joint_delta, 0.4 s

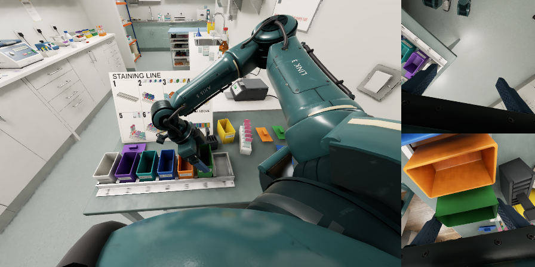R joints 111 34 -123 120 -74 91 19, 317 -211 86, -25 -42 -87, 86 -51 0, 95. L joints -24 130 47 119 129 -86 52, 345 233 282, 0 0 -100, 0 100 0, 110. Torso joints 447. Base. Head -34 45. Camera 97 -46 468, 59 -40 -70, -57 -82 0

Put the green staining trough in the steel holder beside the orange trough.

R474494488494474482507494 B500500500
